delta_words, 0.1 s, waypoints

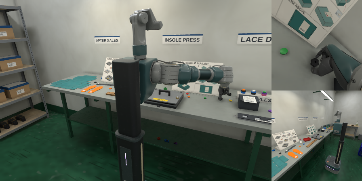R 680 582 1285, 0 100 0, 47 0 88, 25, tips 15 19 125, 15 74 126, 6 44 74, -10 40 66, -21 40 59. Base. Camera 603, -2 35 93, 100 4 0

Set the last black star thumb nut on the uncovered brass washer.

R right 0 cw 1 close 13t500510500i500490500m500500499r500500499l500500500 B500500499
